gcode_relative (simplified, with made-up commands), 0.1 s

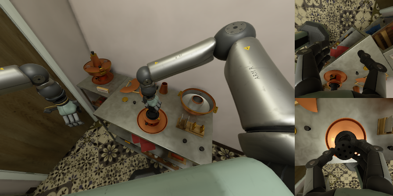R 520 -110 195, 23 -16 -96, -57 -82 0, 47, tips 0 -31 145, 23 26 146, 0 34 147, -23 26 146. L 503 341 210, 0 0 -100, 99 16 0, 74, tips 0 47 145, 23 -44 146, 0 -45 147, -23 -45 147. Base. Head -10 48. Camera 133 -12 729, 65 -11 -75, -17 -99 0

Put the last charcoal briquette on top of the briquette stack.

T1 G91 G1 X0.3 Y-2.8 Z-4.8 A0.0 B0.6 C0.0 S32.1
T2 G91 G1 X0.0 Y0.0 Z0.0 A0.0 B0.0 C0.0 S74.7
